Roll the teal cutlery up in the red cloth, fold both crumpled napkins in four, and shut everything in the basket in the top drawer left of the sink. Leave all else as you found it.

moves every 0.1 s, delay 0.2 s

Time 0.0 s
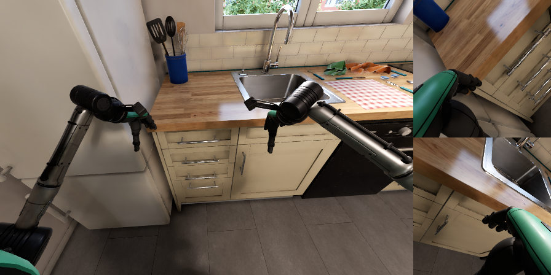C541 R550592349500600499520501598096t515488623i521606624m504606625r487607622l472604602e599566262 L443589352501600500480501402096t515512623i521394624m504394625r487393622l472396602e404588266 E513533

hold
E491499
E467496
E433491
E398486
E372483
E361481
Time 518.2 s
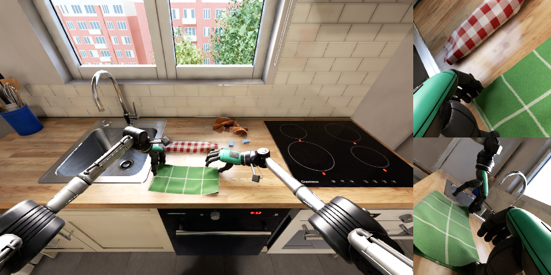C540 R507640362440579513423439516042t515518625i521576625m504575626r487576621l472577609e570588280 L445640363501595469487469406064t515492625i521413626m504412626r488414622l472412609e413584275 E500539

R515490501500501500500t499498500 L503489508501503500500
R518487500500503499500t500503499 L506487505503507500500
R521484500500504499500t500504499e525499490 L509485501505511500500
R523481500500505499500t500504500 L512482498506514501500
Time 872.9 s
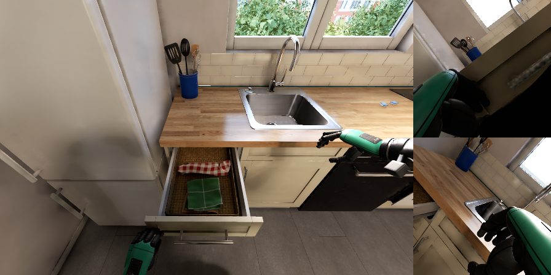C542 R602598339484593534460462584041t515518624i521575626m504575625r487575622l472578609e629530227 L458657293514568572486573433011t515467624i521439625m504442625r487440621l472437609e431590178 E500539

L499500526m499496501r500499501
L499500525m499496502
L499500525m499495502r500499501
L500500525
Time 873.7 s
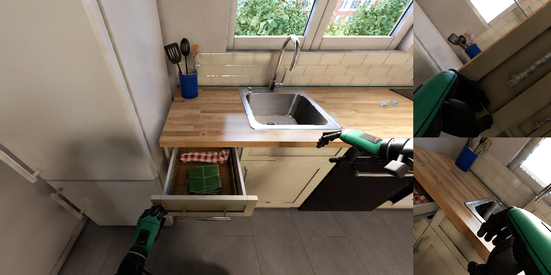C542 R602598339484593534460462584041t515518624i521575626m504575625r487575622l472578609e629530227 L458657311514569571487572432012t515467624i521439625m504440625r487439622l472437609e432599189 E500539

L500500525
L500500525
L499500525499499500500
L499500525
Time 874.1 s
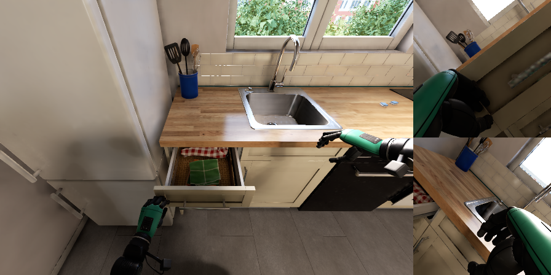C542 R602598339484593534460462584041t515518624i521575626m504575625r487575622l472578609e629530227 L458657321513569571487572432012t515467624i521439625m504440626r487439621l472437609e432603197 E500539

L499500525
L500499525m499496501
L500500525
L500500525
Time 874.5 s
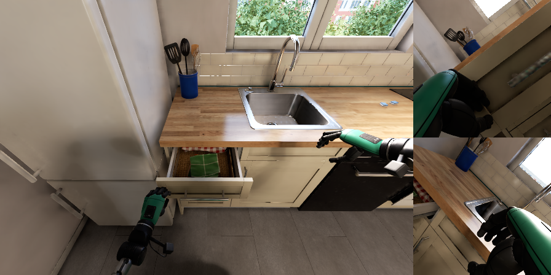C542 R602598339484593534460462584041t515518624i521575626m504575625r487575622l472578609e628530227 L458657331513569571488572432012t515467624i521439625m504439626r487439621l472437609e432606204 E500539

L499500525499499500500
L499499525
L499499526
L499500526m500497501
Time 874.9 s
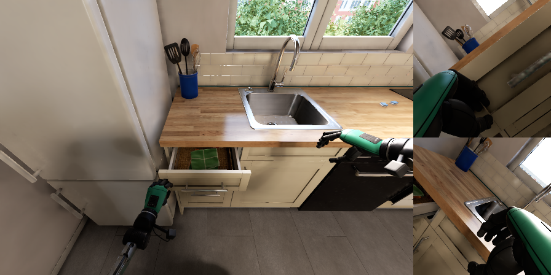C542 R602598339484593534460462584041t515518624i521575626m504575625r487575622l472578609e629530227 L458657340512570570488572431013t515467624i521439625m504439626r487439621l472437609e433608213 E500539

L499500525
L499500525
L499500525499500501500
L499500525499499501500
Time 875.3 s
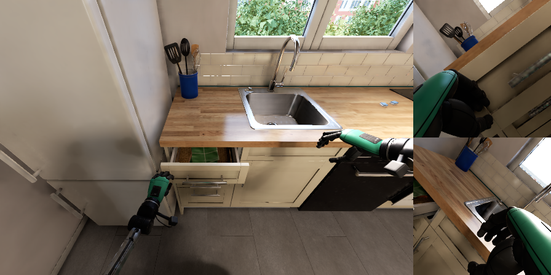C542 R602598339484593534460462584041t515518624i521575626m504575625r487575622l472578609e629530227 L458657350512570570488572431012t515467624i521439625m504439625r487439621l472437609e434610222 E500539

L499500524
L499500523
L499500521
L499500519
